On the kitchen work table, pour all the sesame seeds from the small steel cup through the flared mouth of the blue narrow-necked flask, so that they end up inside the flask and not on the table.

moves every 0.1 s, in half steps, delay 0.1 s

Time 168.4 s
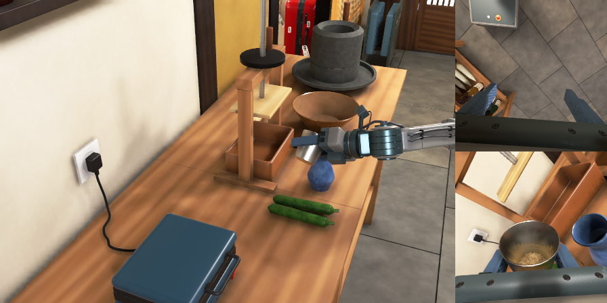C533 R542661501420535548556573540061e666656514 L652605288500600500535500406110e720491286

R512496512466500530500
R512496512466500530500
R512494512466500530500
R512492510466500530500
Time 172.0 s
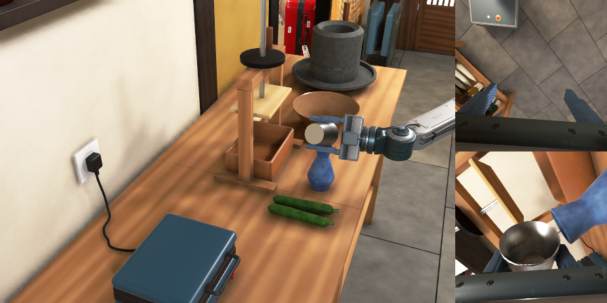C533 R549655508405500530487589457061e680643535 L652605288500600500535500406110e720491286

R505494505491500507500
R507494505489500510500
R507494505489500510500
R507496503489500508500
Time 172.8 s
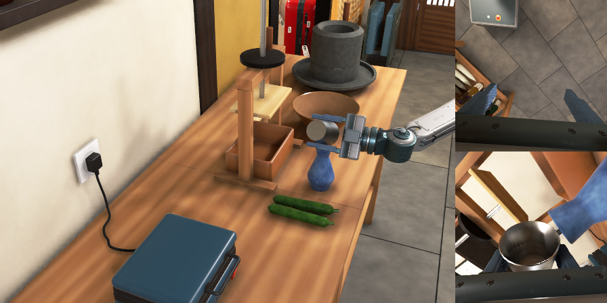C533 R550654510405495530479583449061e681643535 L652605288500600500535500406110e720491286

hold
R494496489502500498500
R484498476507500493500
R467502461520500483500
R456508450532500471500
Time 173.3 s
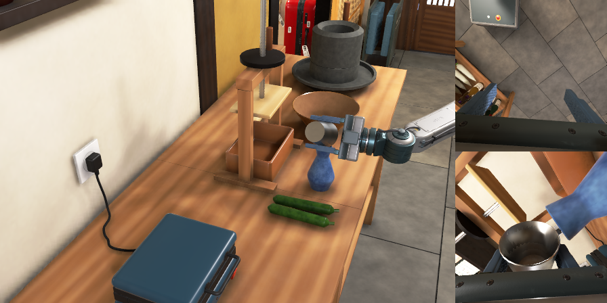C533 R548654507405497530481585451061e681644534 L652605288500600500535500406110e720491286

R449514445544498461500
R446518444552496455500
R447522448555494453500
R450524451557494452500
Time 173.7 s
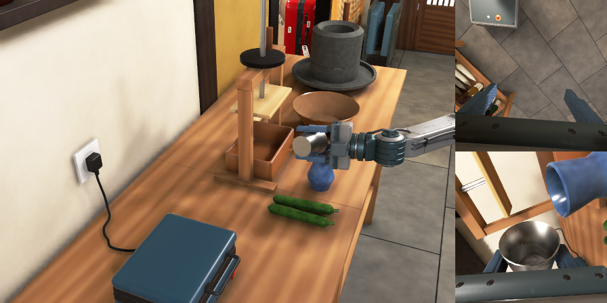C533 R539657498405510530502597475061e674652523 L652605288500600500535500406110e720491286

R452526453559494452500
R454528455559494452500
R455528459559496452500
R455530461559496452500
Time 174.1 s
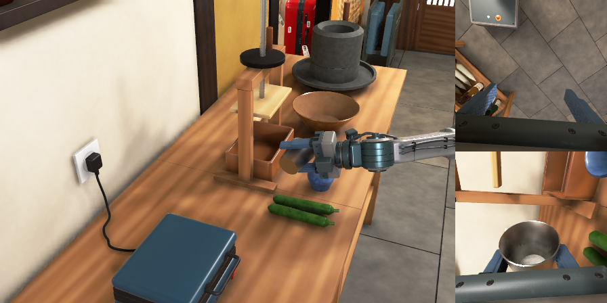C533 R531662490409525534530595511061e665658508 L652605288500600500535500406110e720491286

R458530462560496454500
R460532464560494454500
R460534466560494454500
R460536468560494454500
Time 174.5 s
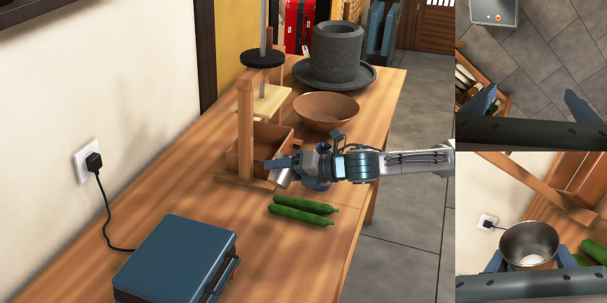C533 R523668483416534543552574543061e655661492 L652605288500600500535500406110e720491286

R460538468560496456500
R460540468560496456500
R462544468560496456500
R462550468560496456500
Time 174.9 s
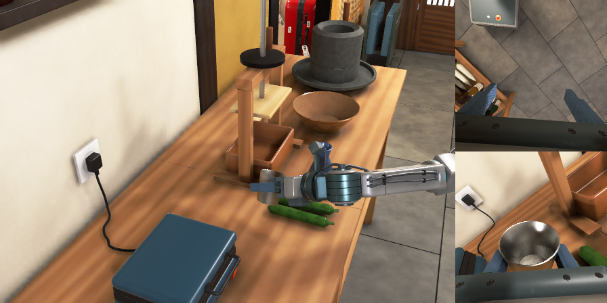C533 R516675477425537554566538565061e645660476 L652605288500600500535500406110e720491286

R463560469551498464500
R467566473540498471500
R477560481523498482500
R488548488
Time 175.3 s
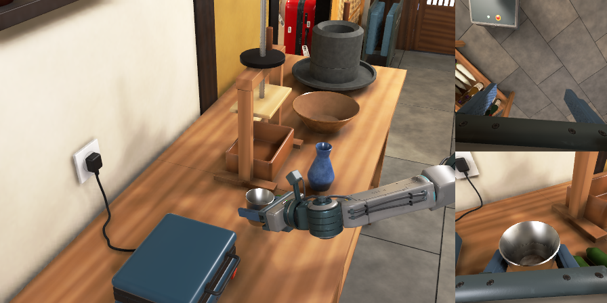C533 R509686472432534564569503572061e635656463 L652606288500600500535500406110e720491286

R495530497504500497500
R500516500500500500500
hold
hold
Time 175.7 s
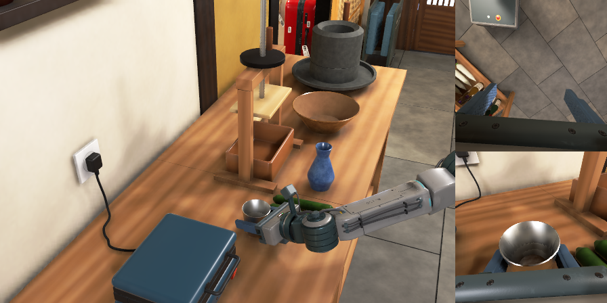C533 R508692471432534565569499573061e631653459 L652605288500600500535500406110e721491286

hold
R502498502500500500523
hold
R502498502
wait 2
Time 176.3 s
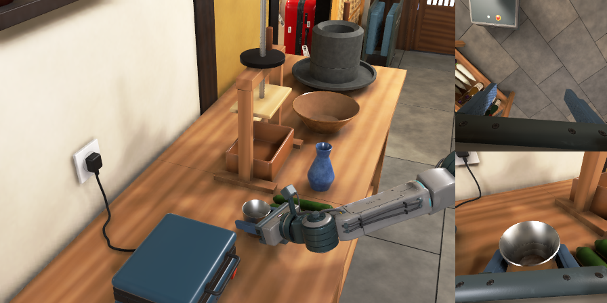C533 R508692471432534565569499573069e631653459 L652605288500600500535500406110e721491286

hold
R506494497
R511488490
R523478480
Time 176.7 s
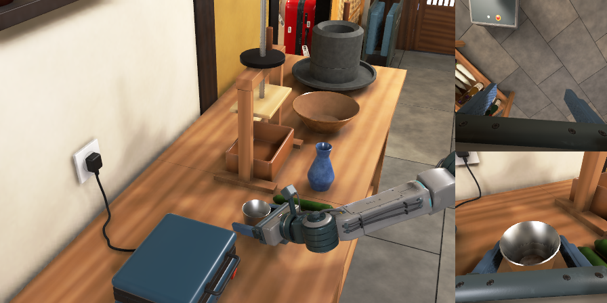C533 R508692471432534565569499573084e631653459 L652605288500600500535500406110e720491286

R537464466
R548450458
R551438453
R551434453
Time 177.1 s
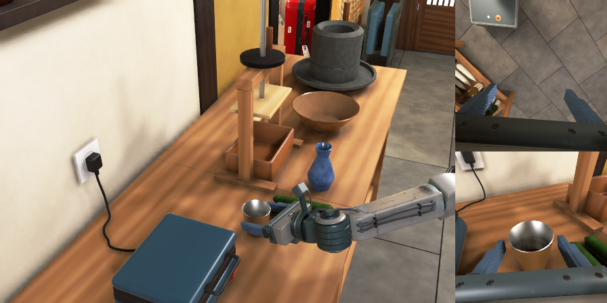C533 R514686465432534565569499573084e637656457 L652605288500600500535500406110e721491286

R548430456
R541438463
R530452475
R518470485
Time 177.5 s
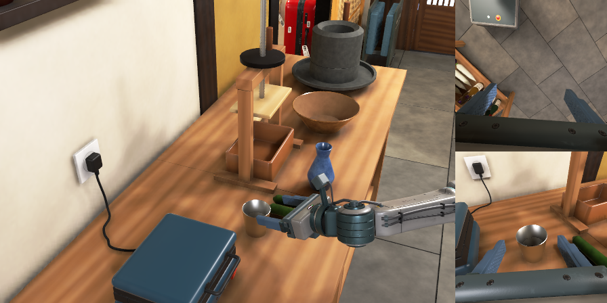C533 R522675457432534565569499573084e644660453 L652605288500600500535500406110e720491286

R509484494
hold
hold
hold
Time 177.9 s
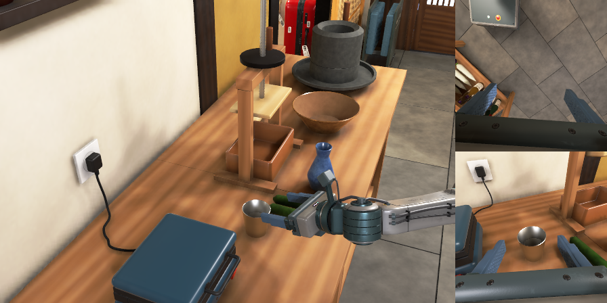C533 R524672456432534565569499573084e646660452 L652605288500600500535500406110e720491286

hold
hold
hold
hold
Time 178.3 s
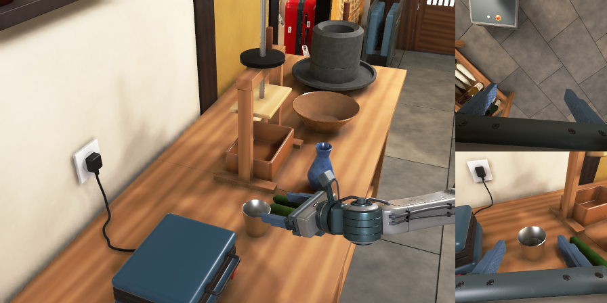C533 R524672456432534565569499573084e646660452 L652605288500600500535500406110e720491286

hold
hold
hold
hold
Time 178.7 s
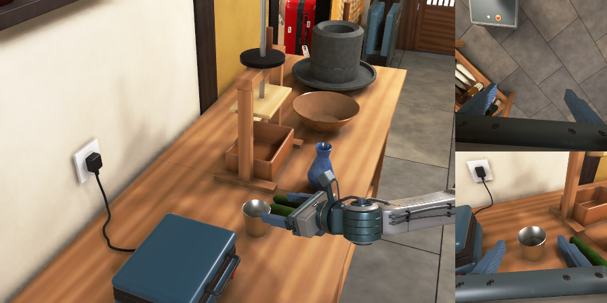C533 R524672456432534565569499573084e646660452 L652605288500600500535500406110e720491286

done
